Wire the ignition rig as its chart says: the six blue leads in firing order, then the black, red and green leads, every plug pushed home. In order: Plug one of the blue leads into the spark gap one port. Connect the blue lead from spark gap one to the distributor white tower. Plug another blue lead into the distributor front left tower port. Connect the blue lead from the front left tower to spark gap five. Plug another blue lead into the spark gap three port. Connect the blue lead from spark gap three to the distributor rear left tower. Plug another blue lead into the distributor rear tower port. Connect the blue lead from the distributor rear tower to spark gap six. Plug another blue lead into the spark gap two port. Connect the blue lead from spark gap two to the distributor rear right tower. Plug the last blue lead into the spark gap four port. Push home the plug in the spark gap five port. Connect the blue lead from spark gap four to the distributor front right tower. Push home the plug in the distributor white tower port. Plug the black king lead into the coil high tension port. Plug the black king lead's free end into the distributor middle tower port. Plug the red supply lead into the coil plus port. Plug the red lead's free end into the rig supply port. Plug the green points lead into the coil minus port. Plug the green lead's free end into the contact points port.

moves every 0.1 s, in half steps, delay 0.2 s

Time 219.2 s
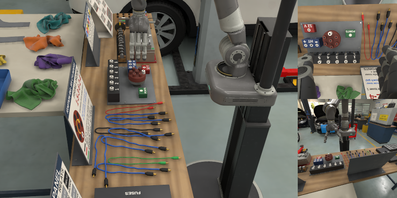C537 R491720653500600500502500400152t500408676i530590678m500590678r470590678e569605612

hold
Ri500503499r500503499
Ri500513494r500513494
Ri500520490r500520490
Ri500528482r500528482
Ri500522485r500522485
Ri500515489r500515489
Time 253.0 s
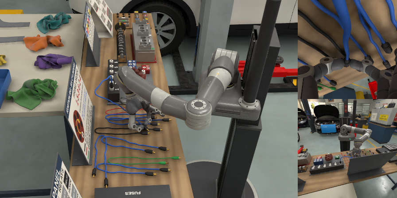C537 R502788578533593487563489577010t500481658i530611668m500514660r470610668e554722524

R501482497i500492505r500494503e500490500
hold
R500498500i500496502r500496502
Rr500496502
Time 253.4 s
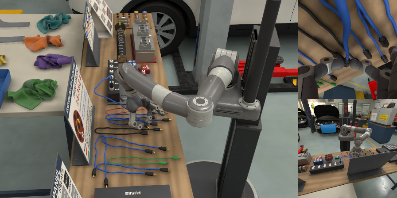C537 R502783578533593487563489577010t500481658i530601673m500514660r470602673e555719523

hold
R499494503
R494484505i500499500r500498501
R489468516501496502500
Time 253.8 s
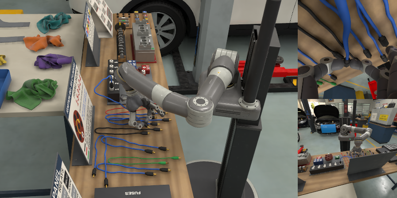C537 R502783578533593487563489577010t500481658i530597676m500514660r470597676e555719523

R487450530502492504500
R488436547503486507500i500498501r500499500
R494428564507478510500
R498426573508472514500t500508496m500488493r500499500
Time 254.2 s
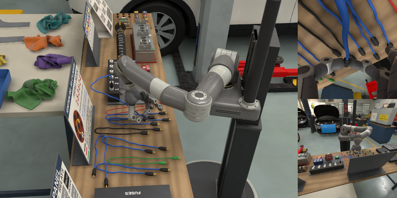C537 R500775582532594489559490580010t500481658i530596676m500514660r470596676e552713524

R500426579508470514500t500509495m500485491e493462508
R502426582508470514500t500511494m500483490
R501426585507470516500t500512493m500481488
R502426582506470517500t500514492m500478486
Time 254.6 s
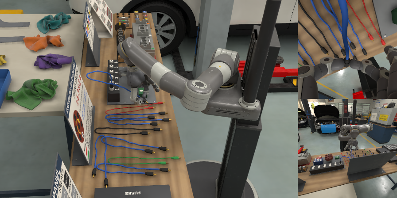C537 R499758599523597499543491590010t500481658i530594677m500514660r470594676e550702526

R503428584506470519500t500515491m500476484
R503434589507474521500e484456523
R502440593506476524500t500516491m500475484e478456530
R501444596506478528500e477448537
